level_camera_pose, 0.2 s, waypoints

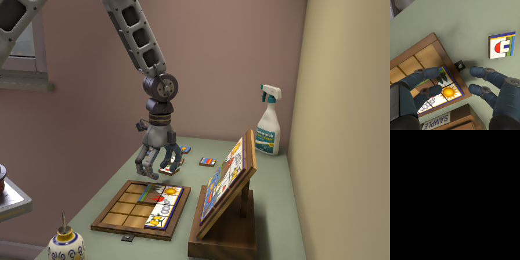R -85 424 897, 0 100 -1, 62 1 78, 51, tips 18 -34 132, 18 33 132, -18 33 132, -18 -33 132. Base. Camera 1242, 1 31 95, 100 -4 0
R479606474500600499562501578051t500500500i500500500m500500500r500500500 B500500500

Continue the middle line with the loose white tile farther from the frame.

R482606489500600500585500553051
